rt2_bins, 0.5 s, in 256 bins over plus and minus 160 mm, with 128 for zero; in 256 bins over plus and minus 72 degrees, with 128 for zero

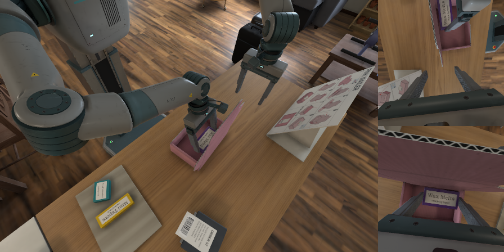R 648 -35 121, 26 0 -97, 0 -100 0, 109. L 699 170 232, 0 0 -100, -100 0 0, 87. Base. Camera 785 -344 740, -31 43 -85, 79 61 2

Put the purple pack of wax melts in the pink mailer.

0 132 129 91 128 128 128 57 128 128 128 128 128 128 81 128 128 128
